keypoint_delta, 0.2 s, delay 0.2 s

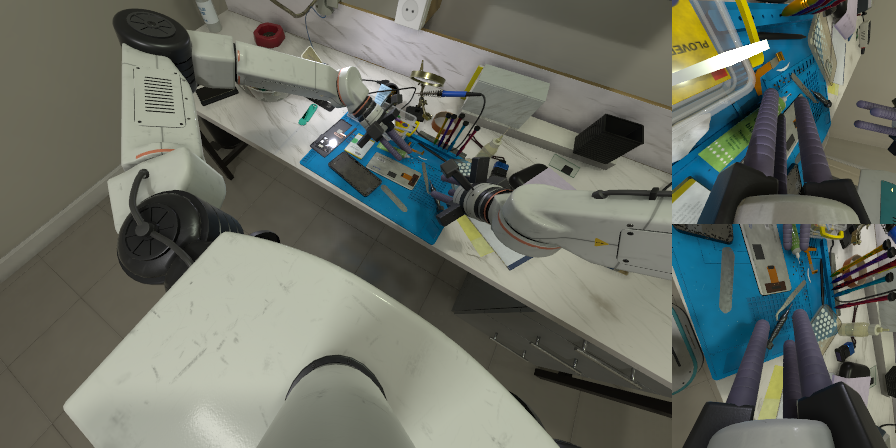R 262 468 289, -8 74 67, -8 -67 74, 34. L 203 538 459, 74 55 -40, 40 -83 -39, 24. Camera 566, 0 92 39, 100 0 0

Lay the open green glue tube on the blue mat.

R510524508498496503498503496 L500499500506488494494513506
